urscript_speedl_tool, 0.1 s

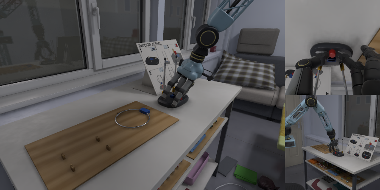R 184 299 743, -24 95 18, -68 -3 -73, 18, tips 0 -22 175, 30 95 176, 0 19 178, -30 95 176. Camera 352, 0 38 92, 100 0 0

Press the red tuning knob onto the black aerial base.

speedl(in_tool([-0.004, 0.000, -0.014, 0.00, 0.00, 0.00]), a=5)
rq_move(227)
set_thumb([0.000, 0.000, 0.000])
set_index([0.000, 0.000, 0.000])
set_middle([0.000, 0.000, 0.000])
set_ring([0.000, 0.000, 0.000])
